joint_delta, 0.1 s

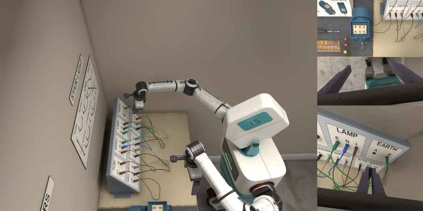R joints 98 59 -85 66 78 -91 6, 576 -524 1058, 23 -17 -96, -3 -99 17, 10. L joints 138 23 -99 92 -45 99 -111, 366 74 1229, 0 0 -100, 0 -100 0, 128. Torso joints 387. Base. Camera 580 608 2427, -9 -64 -76, -99 17 -2

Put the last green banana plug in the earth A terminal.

R485456485414498545468490 L499501499502499498501500 T502
